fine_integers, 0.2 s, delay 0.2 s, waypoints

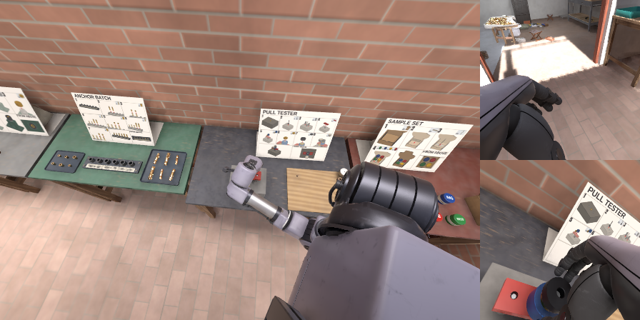R 329 -362 977, -1 1 -100, 16 -99 -1, 56, tips 15 11 124, 24 83 126, 5 83 125, -14 83 122, -36 84 109. L 231 327 981, 50 12 -86, 35 -93 7, 96, tips 15 12 123, 26 -105 124, 5 -106 125, -16 -106 122, -40 -102 103. Base. Head -59 63. Camera 192 -54 1748, 23 -39 -89, -86 -51 0
32944,-36212,97704,-31240,-2474,188,5638,1451,1120,12405,2372,8257,12557,500,8261,12543,-1399,8296,12207,-3572,8353,10949,23130,32685,98090,-29501,-5605,-8335,9600,1502,1197,12309,2592,-10542,12444,500,-10618,12530,-1612,-10640,12166,-3973,-10203,10318,0,0,0,-10315,11023

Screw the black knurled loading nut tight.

32801,-36254,97753,-26584,-16657,115,5722,1456,1036,12404,2331,8319,12554,500,8324,12545,-1360,8361,12205,-3586,8392,10946,23105,32654,98147,-29500,-5605,-8340,9600,1500,1195,12310,2591,-10540,12445,500,-10616,12531,-1612,-10641,12165,-3972,-10202,10318,-25,12,-4,-10189,11026
